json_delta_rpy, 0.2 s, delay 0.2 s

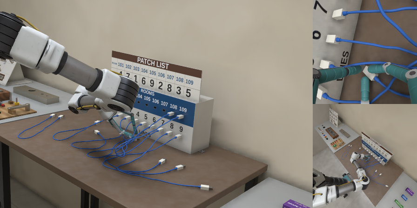R 658 -90 28, 65 -27 -71, -65 28 -71, 14, tips 0 -13 200, 11 6 200, -11 7 199. Base. Camera -512 -1253 646, 72 64 -28, 68 -73 7

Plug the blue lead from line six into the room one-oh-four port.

{"arm": {"position": {"x": -0.3, "y": -0.6, "z": -4.5}, "rotation": {"roll": -0.3, "pitch": 0.1, "yaw": -0.4}, "grip": 0.16}}
